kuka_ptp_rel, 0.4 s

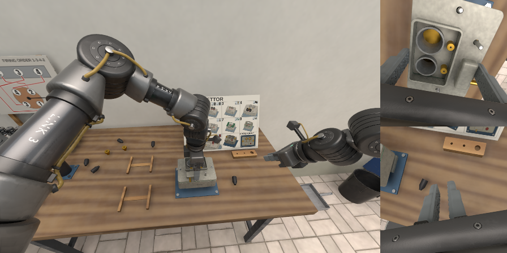R joints 110 56 -114 128 -48 -15 -59, 520 -250 1036, 46 34 -82, 59 -81 0, 14. L joints 111 -1 -126 97 -52 17 -71, 497 33 963, 0 0 -100, -98 -19 0, 99. Torso joints 768. Base. Camera 135 10 1474, 77 9 -63, 12 -99 0

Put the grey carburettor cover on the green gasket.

R: PTP_REL {A1 0.03, A2 0.01, A3 0.01, A4 0.07, A5 -0.03, A6 -0.03, A7 0.05}
L: PTP_REL {A1 0.23, A2 0.05, A3 0.12, A4 0.12, A5 -0.07, A6 0.14, A7 0.04}
L: GRIP(110.0)
